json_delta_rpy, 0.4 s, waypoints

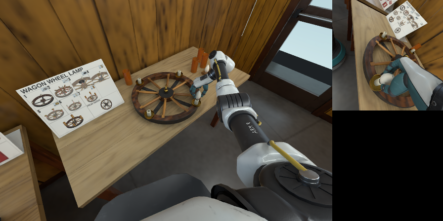R 550 -408 918, -3 -1 -100, 37 93 -2, 27, tips 15 24 125, 25 66 126, 7 66 125, -10 43 56, -22 42 50. Base. Camera 68 -31 1503, 58 -21 -78, -34 -94 0

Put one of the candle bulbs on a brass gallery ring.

{"arm": {"position": {"x": -1.0, "y": -1.5, "z": -0.1}, "rotation": {"roll": -0.6, "pitch": -0.6, "yaw": -23.9}, "grip": 0.12, "thumb": {"thumb_x": 1.1, "thumb_y": 16.0, "thumb_z": -4.0}, "index": {"index_x": -2.0, "index_y": -10.1, "index_z": -2.1}, "middle": {"middle_x": -1.0, "middle_y": -5.0, "middle_z": -2.0}, "ring": {"ring_x": -0.4, "ring_y": -0.5, "ring_z": -0.1}, "little": {"little_x": 0.4, "little_y": 0.0, "little_z": -0.1}}, "base": {"forward": 0.0, "left": -0.2, "turn_left": 0.0}}
